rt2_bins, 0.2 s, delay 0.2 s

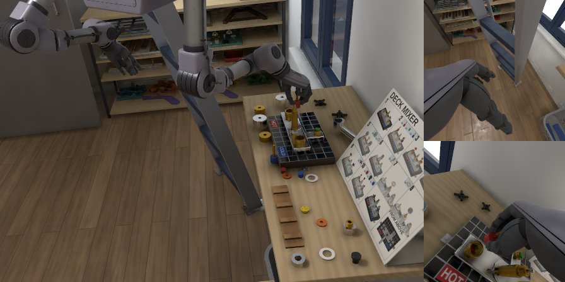R 374 -335 124, 0 -1 -100, 71 -70 1, 18, tips 15 30 124, 22 62 125, 5 62 125, -12 42 56, -28 40 51. L 158 250 219, 9 -53 -84, -70 -63 32, 96, tips 15 12 123, 26 -105 124, 5 -106 125, -16 -106 122, -40 -102 103. Base. Camera -828 -941 867, 63 54 -56, 60 -80 -10

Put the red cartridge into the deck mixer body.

0 127 129 128 128 128 128 247 128 128 128 128 128 128 128 128 128 128 128 128 128 128 128 128 128 128 128 128 128 0 128 128 128 128 128 128 128 128 128 128 128 128 128 128 128 128 128 128
